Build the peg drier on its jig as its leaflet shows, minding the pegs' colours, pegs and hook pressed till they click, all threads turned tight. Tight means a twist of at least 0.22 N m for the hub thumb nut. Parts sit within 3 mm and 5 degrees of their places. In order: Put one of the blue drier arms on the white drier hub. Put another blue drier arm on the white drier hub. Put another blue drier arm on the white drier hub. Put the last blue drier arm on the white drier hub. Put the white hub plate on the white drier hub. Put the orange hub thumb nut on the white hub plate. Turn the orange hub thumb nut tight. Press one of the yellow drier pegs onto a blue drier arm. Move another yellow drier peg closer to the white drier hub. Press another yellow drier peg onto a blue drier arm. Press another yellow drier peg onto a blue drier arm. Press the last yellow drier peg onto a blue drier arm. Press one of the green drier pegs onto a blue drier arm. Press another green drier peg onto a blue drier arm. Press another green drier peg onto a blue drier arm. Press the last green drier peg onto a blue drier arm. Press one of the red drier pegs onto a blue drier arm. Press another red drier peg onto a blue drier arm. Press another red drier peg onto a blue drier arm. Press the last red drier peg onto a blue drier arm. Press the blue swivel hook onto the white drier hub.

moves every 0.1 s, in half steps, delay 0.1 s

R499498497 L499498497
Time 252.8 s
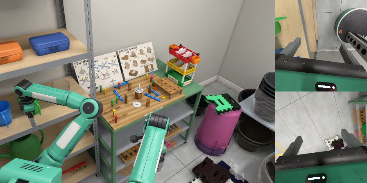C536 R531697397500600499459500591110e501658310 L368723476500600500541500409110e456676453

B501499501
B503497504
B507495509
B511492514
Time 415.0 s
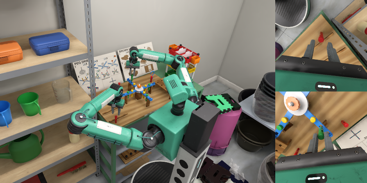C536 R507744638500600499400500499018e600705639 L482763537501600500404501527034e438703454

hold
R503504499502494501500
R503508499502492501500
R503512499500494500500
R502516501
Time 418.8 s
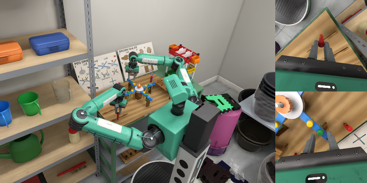C536 R506754639500600500400500502034e600709640 L487764541500600500402500520017e439702460

R472502506500554500500 L576466557501466498500
R467508509500564500500 L580466559501464498500
R465508508500566500500 L581466557501462498500e547452584
R466510506502566501500 L579464556501462498500e553450578
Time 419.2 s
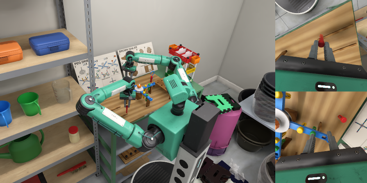C536 R498755641501600499412501548034e592707638 L505756555500600499400499490017e449689482

R464512505502568501500 L581464557501464498500e559454576
R463514507500566500500 L581464557501464498500
R463514507500566500500 L579464556503464499500
R463514507501568503500 L578466558503464499500
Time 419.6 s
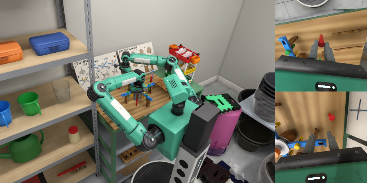C536 R491758643501600499441501581034e585707635 L520749566500600499406500466017e459681494

R464514505501568503500 L579466556501462498500
R466514506502564501500e454502480 L579464556501462498500
R467512507500560500500e457502479 L575466555500466500500
R473508504502548501500 L561478543500472500500
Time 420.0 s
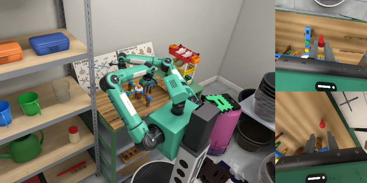C536 R483762644501600500487500599034e577708632 L537742579500600499419500441017e475674507

R482506502502534501500 L546492531501478498500
R492502499502518501500 L526512516503488499500
L512524507503496499500
R501498498500500500500 L504520500500498500500
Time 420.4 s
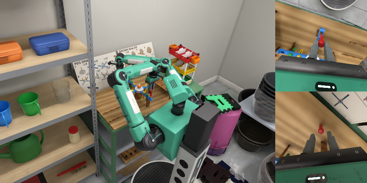C536 R480763645501600500509500600034e572708630 L545742586500600500428500431017e485672515

hold
hold
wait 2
L499498497
L497498497
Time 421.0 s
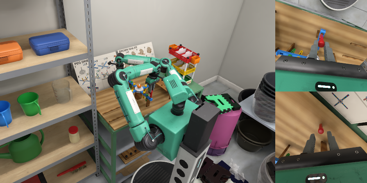C536 R480763645501600500508500600034e572708630 L546744586500600499428500431017e486672516

L496498494
hold
hold
hold
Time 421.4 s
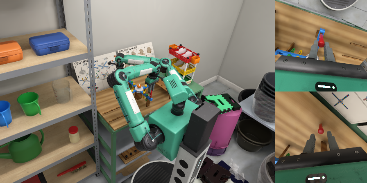C536 R480763645501600500508500600034e572708630 L545744585500600499428500431017e485672515

L501504498
L500510500500498500500
L501516498
L501518498
L501518498
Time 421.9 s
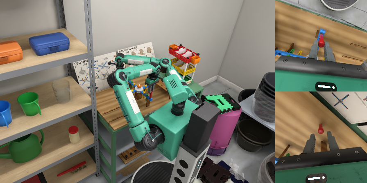C536 R480763645501600500508500600034e572708630 L545746586500600499429499430017e485673516

L501516496
L500510496
hold
hold
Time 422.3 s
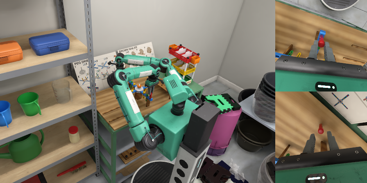C536 R480763645501600500508500600034e572708630 L545750586500600499429499430017e485674517

hold
L501520498e500504506
L501542498
L501548498
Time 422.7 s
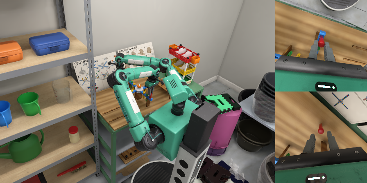C536 R480763645501600500508500600034e572708630 L545753586500600499429499430017e485674518

L501542498
L499534497
L499526497
L498518499
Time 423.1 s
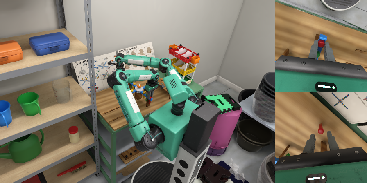C536 R480763645501600500508500600034e572708630 L545761586500600499429500430017e485677520

L498516499500500500500
R498500499 L498516499
hold
R501502498500502500500 L499514497
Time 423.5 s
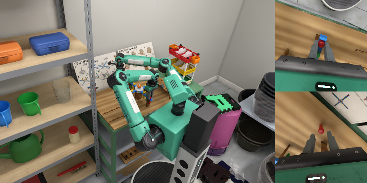C536 R480763645501600500508500600034e572708630 L545761586500600500429500430017e484677521

R503516499500510500500 L499506497
R502530501500518500500 L499500497
R501530498 L500498496
R500522496499504502500 L501498496
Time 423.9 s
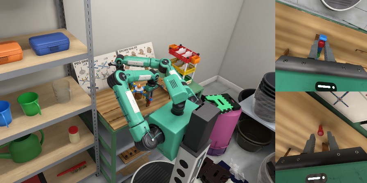C536 R480768646501600500517500599034e572710630 L545761586500600499429500430017e484677520

R501512496
R501508496
hold
R501500498500500500466 L499498497502500501511
